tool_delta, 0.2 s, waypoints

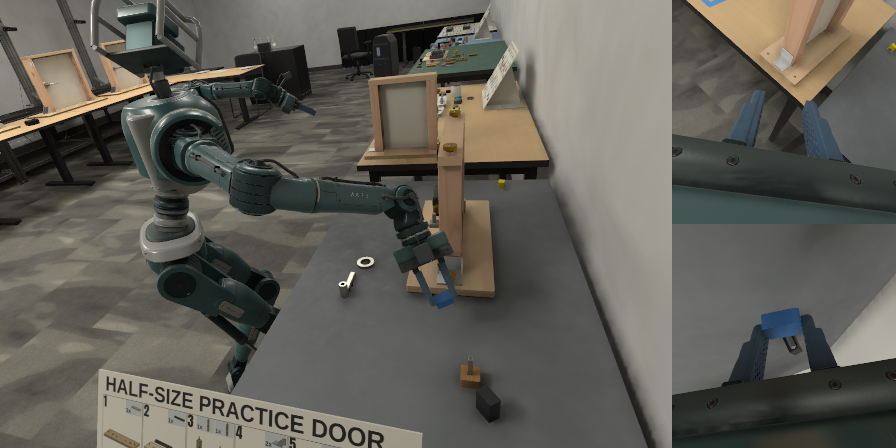R 139 544 643, 28 81 -52, 96 -28 9, 35. L -149 347 1581, 78 57 24, 30 -1 -95, 39. Base. Camera 1378, -7 48 88, 99 14 0

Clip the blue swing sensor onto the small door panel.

R528487467492504530490 L500500500 B500500500
